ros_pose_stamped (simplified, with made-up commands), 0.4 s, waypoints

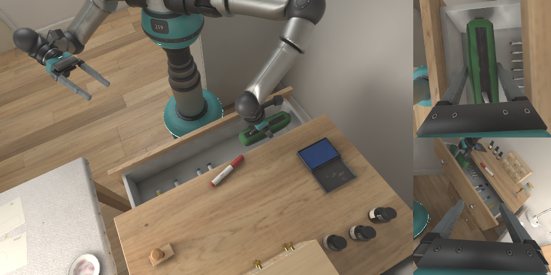R 379 -82 315, 18 86 -47, 91 4 42, 80. L 244 435 102, -29 28 -92, 70 71 0, 61. Camera 688 426 858, -41 -21 -89, -32 94 -8
right_pose: {position: {x: 0.3792, y: -0.0820, z: 0.3148}, orientation: {x: -0.513, y: -0.689, z: -0.464, w: 0.218}}
right_gripper: {position: 0.0800}
left_pose: {position: {x: 0.2444, y: 0.4352, z: 0.1017}, orientation: {x: -0.372, y: -0.905, z: -0.078, w: 0.191}}
left_gripper: {position: 0.0608}

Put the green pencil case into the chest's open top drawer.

right_pose: {position: {x: 0.3791, y: -0.0821, z: 0.3149}, orientation: {x: -0.513, y: -0.689, z: -0.464, w: 0.218}}
left_pose: {position: {x: 0.2450, y: 0.4347, z: 0.0419}, orientation: {x: -0.372, y: -0.906, z: -0.078, w: 0.188}}
left_gripper: {position: 0.0561}
